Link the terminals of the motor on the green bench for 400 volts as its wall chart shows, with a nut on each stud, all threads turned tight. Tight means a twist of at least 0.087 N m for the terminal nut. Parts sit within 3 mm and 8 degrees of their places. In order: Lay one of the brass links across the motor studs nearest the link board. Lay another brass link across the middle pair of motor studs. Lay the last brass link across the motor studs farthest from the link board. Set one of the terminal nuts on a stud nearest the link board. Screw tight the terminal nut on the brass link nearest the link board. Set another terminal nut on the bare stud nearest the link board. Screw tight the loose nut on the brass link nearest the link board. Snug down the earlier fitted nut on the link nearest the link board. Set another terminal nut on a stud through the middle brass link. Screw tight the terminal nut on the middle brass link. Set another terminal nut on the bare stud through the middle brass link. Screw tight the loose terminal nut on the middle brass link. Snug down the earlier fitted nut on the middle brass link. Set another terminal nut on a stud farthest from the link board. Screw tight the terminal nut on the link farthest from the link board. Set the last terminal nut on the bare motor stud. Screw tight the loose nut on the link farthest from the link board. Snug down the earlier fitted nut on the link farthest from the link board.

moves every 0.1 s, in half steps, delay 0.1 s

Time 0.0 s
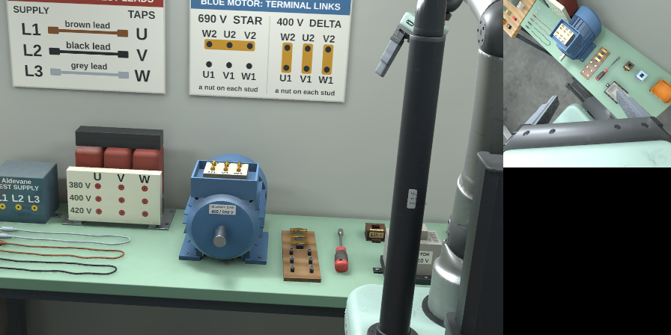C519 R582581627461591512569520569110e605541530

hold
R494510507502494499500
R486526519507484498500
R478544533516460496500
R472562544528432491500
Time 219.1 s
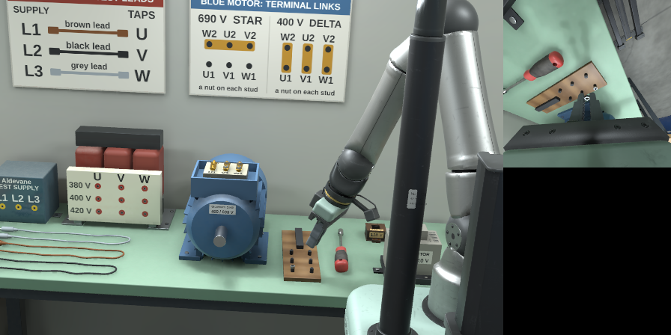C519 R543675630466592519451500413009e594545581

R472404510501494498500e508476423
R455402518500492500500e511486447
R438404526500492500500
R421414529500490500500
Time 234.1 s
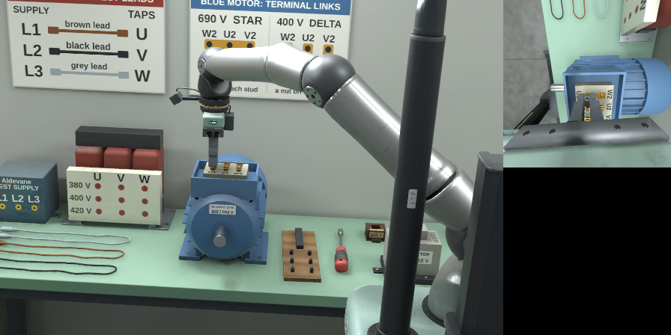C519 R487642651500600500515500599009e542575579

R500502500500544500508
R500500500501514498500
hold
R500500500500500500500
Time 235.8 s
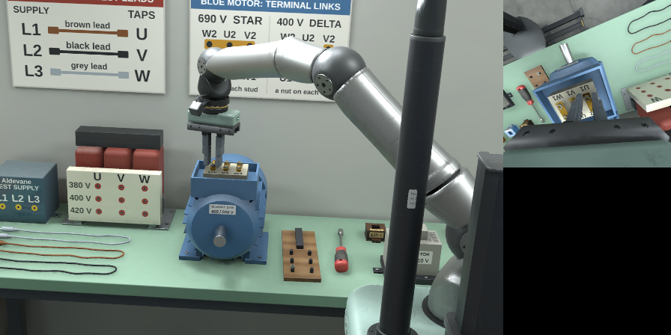C519 R486642650500600500400500509017e549571586

R500500500500384500500
R500500500500384500500
R500500500500382500500
R501500498500384500500e509498513
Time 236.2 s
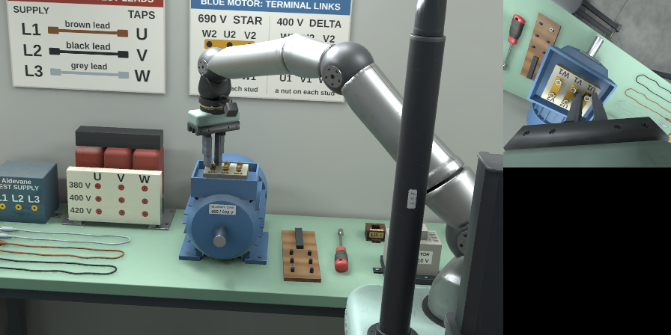C519 R487642651500600500431500428017e553569590

R500500500501384498500
R500500500501384498500
R499500502500384500500
R500500500500384500500
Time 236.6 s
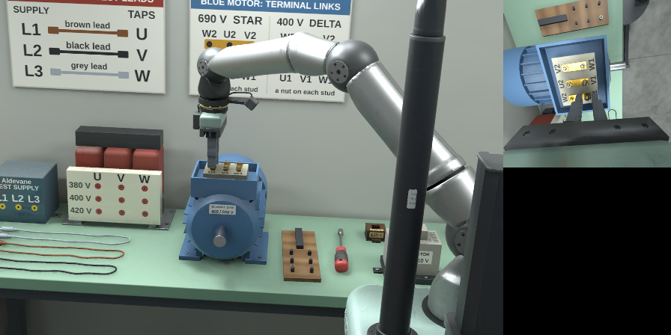C519 R486642651500600500525500403017e556569594

R500500500500384500500
R500500500500384500500
R500500500500384500500
R501502498500386500500
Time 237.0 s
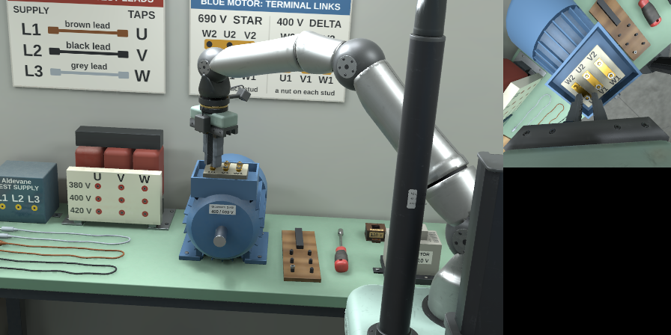C519 R486642651500600500591500459017e559569598

R500502500500400500500e507502511
R500500500500422500483
R500500500500456500500
hold
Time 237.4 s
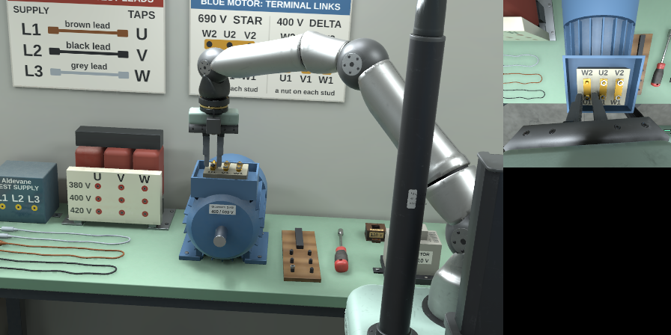C519 R486642650500600500599500516009e561569600

R500500500
R500500500500508500500
R500500500500550500500
R500500500500594500500
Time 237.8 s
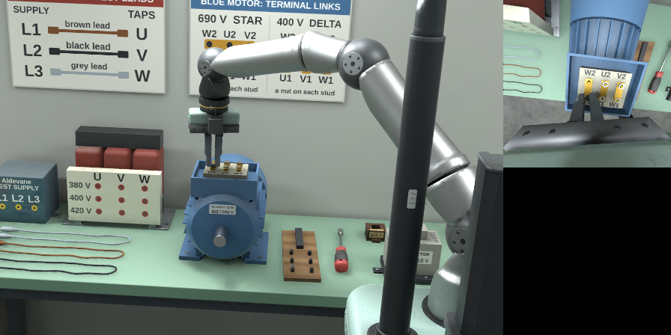C519 R486642650500600500600500500009e560569600

R500500500500614500500
R500500500500616500500
R500500500500616500500
R500500500500616500500
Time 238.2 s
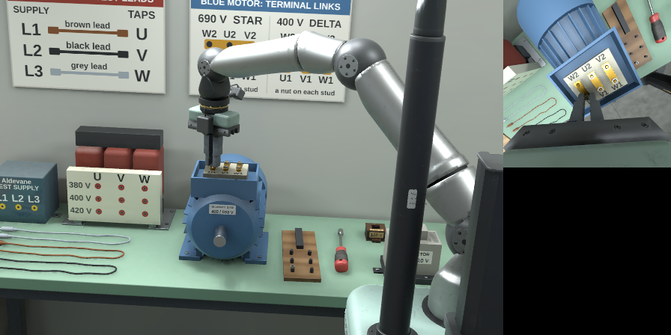C519 R486642650500600500572500431009e557569596

R500500500500616500500
R500500500500616500500e482502478
R500500500500618500500
R500500500500618500500
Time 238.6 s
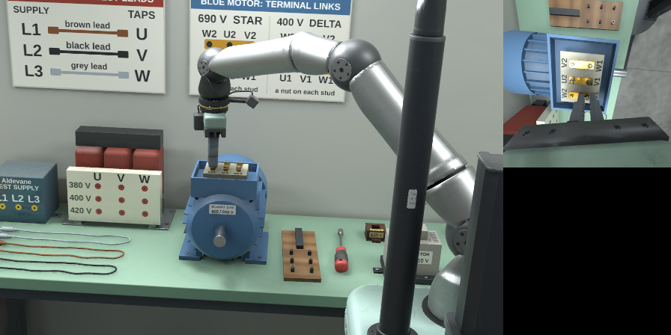C519 R486642651500600500479500402009e554569591

R500500500500616500500
R500500500500616500500
R500500500500616500500
R500500500500616500500e481504480
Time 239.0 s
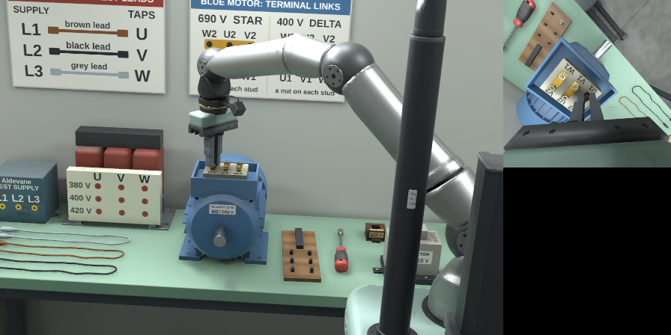C519 R486642651500600500411500455009e551570588

R500500500500616500500
R500500500500616500500
R500502500500616500500
R500502500500616500500
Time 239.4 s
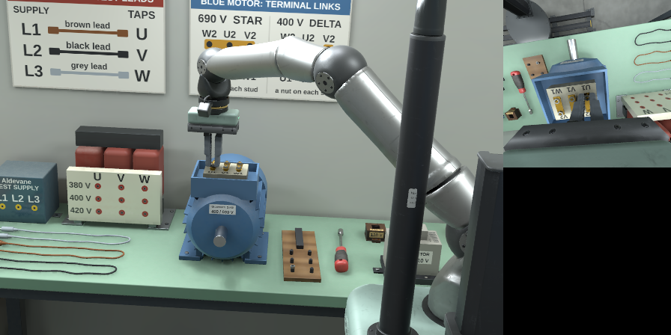C519 R486642651500600500405500532009e547571584

R500502500500616500500
R500502500500616500500e481512480
R500502500500616500500
R500502500500614500500
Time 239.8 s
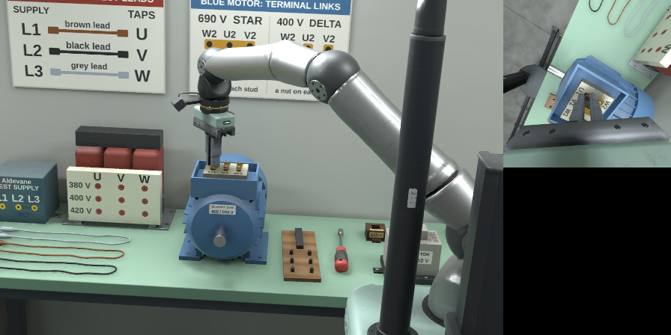C519 R487642651500600500476500597009e543574581

R500500500500600500500
R500500500500580500510
R500500500500544500508
R500502500501514498500
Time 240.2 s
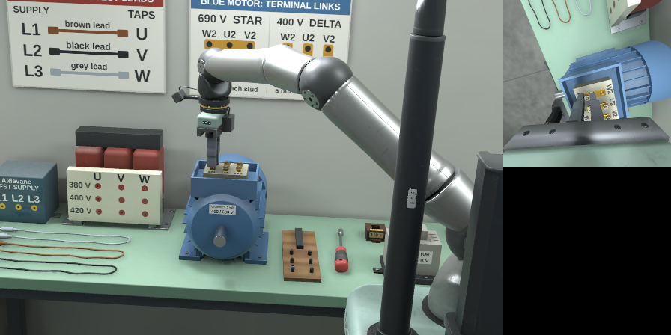C519 R487642650500600500533500595019e541575579

hold
R500500500
hold
hold
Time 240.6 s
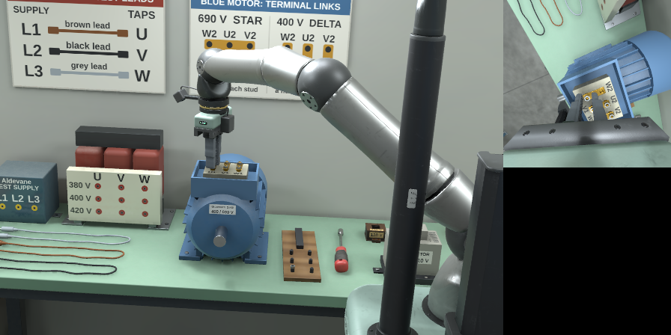C519 R487642650501600500535500594017e541576579

hold
R500500500500450500500
R500498500500400500500e512490510
R502498501499384502500
R500500500500384500500
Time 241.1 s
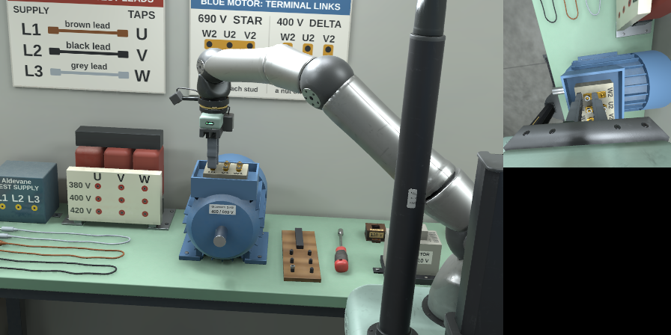C519 R487642651500600500487500599017e543573580

R500500500500384500500
R498500499500384500500
R500498500500384500500
R500500500500384500500e513496514
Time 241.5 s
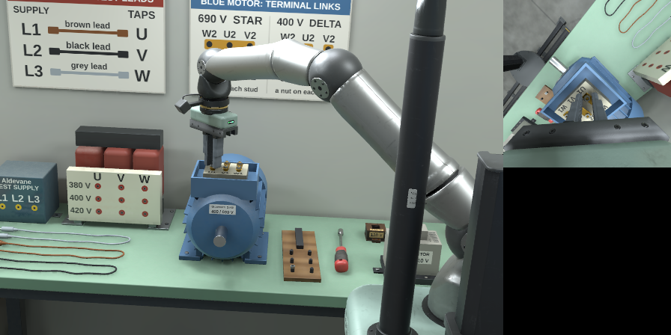C519 R486642650500600500414500551017e547571584

R500500500500384500500
R500500500500384500500
R502500501500384500500
R500500500500384500500
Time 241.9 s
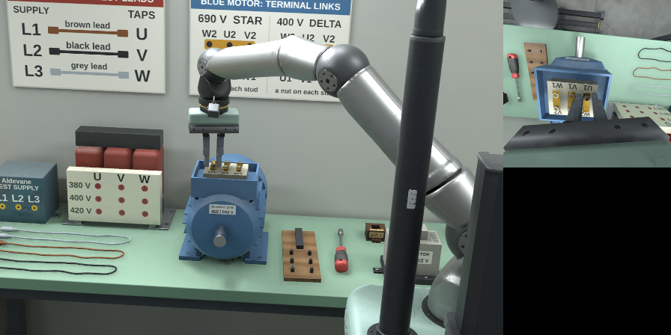C519 R487642651500600500411500455017e551570588

R498500499500384500500
R500500500500382500500
R500500500500384500500e511498514
R500500500500384500500
